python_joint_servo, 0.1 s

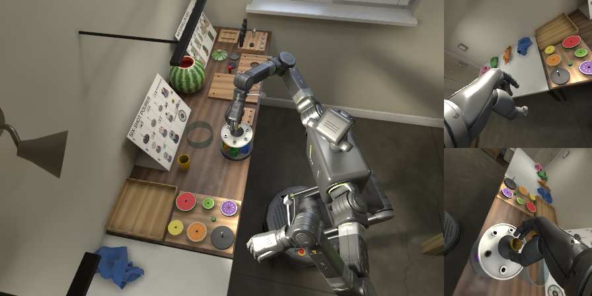R joints 143 76 -112 115 119 -69 -19, 416 -270 186, -1 -1 -100, 53 85 -1, 37, tips 15 21 124, 24 73 125, 6 72 125, -10 41 65, -21 40 59. L joints 127 70 -68 107 90 -103 36, 434 349 319, 0 0 -100, -100 0 0, 33, tips 15 -13 125, 15 -80 126, 6 -43 74, -10 -41 66, -22 -39 59. Torso joints 174. Base. Camera 567 596 1314, -5 -55 -83, -99 13 -3
right.servo_j([2.495, 1.326, -1.951, 2.014, 2.081, -1.206, -0.333])
right.gripper.move(0.037)
right.move_thumb(0.015, 0.021, 0.124)
right.move_index(0.024, 0.073, 0.125)
right.move_middle(0.006, 0.072, 0.125)
right.move_ring(-0.010, 0.041, 0.065)
right.move_little(-0.021, 0.040, 0.059)
left.servo_j([2.218, 1.222, -1.182, 1.872, 1.579, -1.798, 0.637])
left.gripper.move(0.033)
left.move_thumb(0.015, -0.013, 0.125)
left.move_index(0.015, -0.080, 0.126)
left.move_middle(0.006, -0.043, 0.074)
left.move_ring(-0.010, -0.041, 0.066)
left.move_little(-0.022, -0.039, 0.059)
torso.move(0.174)
base.move(0.000, 0.000, 0.000)

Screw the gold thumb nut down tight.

right.servo_j([2.374, 1.223, -1.894, 1.827, 2.339, -1.369, -0.894])
right.move_ring(-0.010, 0.040, 0.065)
right.move_little(-0.021, 0.039, 0.060)
left.servo_j([2.219, 1.221, -1.182, 1.871, 1.580, -1.799, 0.636])
left.gripper.move(0.034)
left.move_index(0.015, -0.079, 0.126)
left.move_ring(-0.010, -0.040, 0.065)
left.move_little(-0.021, -0.039, 0.059)
